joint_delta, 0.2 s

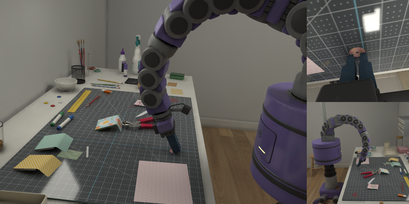R joints 43 24 -26 20 21 17 -15, 400 -143 23, -44 0 -90, 1 -100 -1, 9. Torso joints 147. Base. Camera 436 741 524, 6 -93 -35, -99 -9 7

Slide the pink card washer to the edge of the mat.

R500501500501498499501501 B500500500
